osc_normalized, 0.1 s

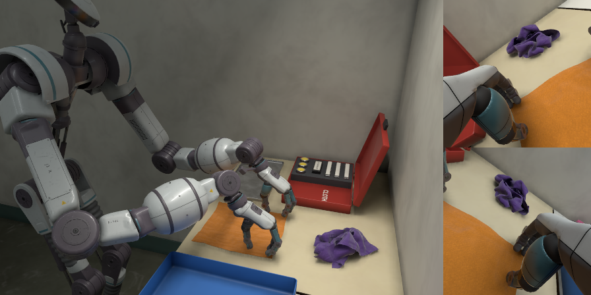R 751 -50 29, 0 0 -100, 100 1 0, 44, tips 22 25 153, 30 90 154, 6 90 154. L 757 186 29, 0 0 -100, -100 0 0, 44, tips 21 -26 153, 30 -90 155, 6 -90 154. Base. Camera 974 -1063 802, -30 87 -38, 94 33 0

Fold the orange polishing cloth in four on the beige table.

[0.000, 0.000, 0.000, 0.000, 0.000, 0.000, 0.25, 0.000, 0.000, 0.000, 0.000, 0.000, 0.000, 0.000, 0.000, 0.000, 0.000, 0.000, 0.000, 0.000, 0.000, 0.000, 0.26, 0.000, 0.000, 0.000, 0.000, 0.000, 0.000, 0.000, 0.000, 0.000, 0.000, 0.000, 0.000]
